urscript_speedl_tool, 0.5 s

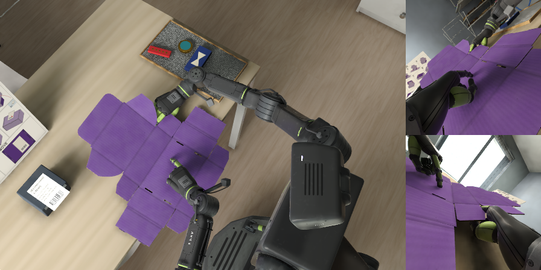R -96 1540 761, -41 85 -34, -64 -53 -56, 0, tips 32 78 94, 29 108 122, 5 40 64, -10 37 59, -22 38 55. L -20 1534 545, -19 94 27, 57 33 -75, 0, tips 32 -78 94, 28 -115 119, 5 -40 64, -10 -38 59, -22 -37 55. Base. Camera 2306, 4 91 42, 100 -4 0

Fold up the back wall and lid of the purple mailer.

speedl(in_tool([0.000, 0.000, 0.001, 0.00, 0.00, 0.00]), a=5) # right
rq_move(255) # right
set_thumb([0.000, 0.000, 0.000]) # right
set_index([-0.001, 0.002, -0.001]) # right
set_middle([0.000, 0.000, 0.000]) # right
set_ring([0.000, 0.000, 0.000]) # right
set_little([0.000, 0.000, 0.000]) # right
speedl(in_tool([0.000, 0.001, 0.002, 0.00, 0.00, 0.00]), a=5) # left
rq_move(255) # left
set_thumb([0.000, 0.000, 0.000]) # left
set_index([0.002, 0.012, 0.003]) # left
set_middle([0.000, 0.000, 0.000]) # left
set_ring([0.000, 0.000, 0.000]) # left
set_little([0.000, 0.000, 0.000]) # left
set_base([0.000, 0.000, 0.000])
